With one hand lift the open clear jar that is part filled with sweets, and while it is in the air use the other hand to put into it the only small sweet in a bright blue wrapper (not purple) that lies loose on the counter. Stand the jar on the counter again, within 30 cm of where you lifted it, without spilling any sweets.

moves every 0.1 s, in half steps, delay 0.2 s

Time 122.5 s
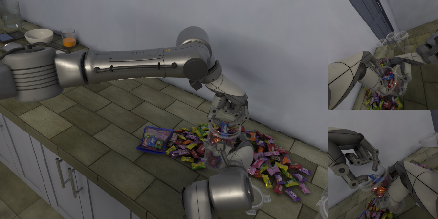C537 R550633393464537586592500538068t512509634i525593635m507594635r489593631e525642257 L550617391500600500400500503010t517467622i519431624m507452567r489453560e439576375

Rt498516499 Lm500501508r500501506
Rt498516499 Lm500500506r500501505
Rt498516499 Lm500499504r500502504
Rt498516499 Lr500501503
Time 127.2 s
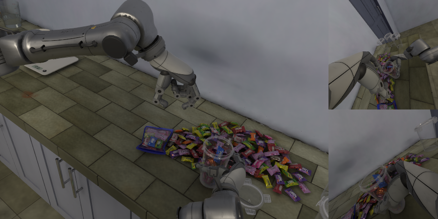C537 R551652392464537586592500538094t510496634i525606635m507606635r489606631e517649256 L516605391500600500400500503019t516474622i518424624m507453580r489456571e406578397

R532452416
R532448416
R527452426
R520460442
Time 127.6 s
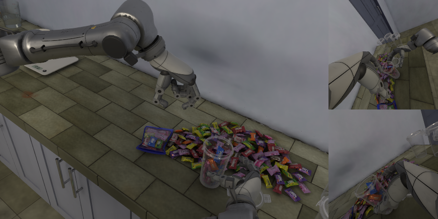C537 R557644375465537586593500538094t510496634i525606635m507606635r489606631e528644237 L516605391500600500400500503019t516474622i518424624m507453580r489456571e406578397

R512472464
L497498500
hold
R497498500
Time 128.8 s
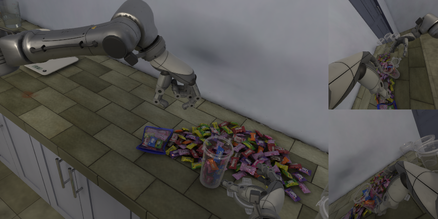C537 R562637365464537586592500538094t510496634i525606635m507606635r489606631e532639229 L516605391500600500400500503019t516474622i518424624m507453580r489456571e406578396

done
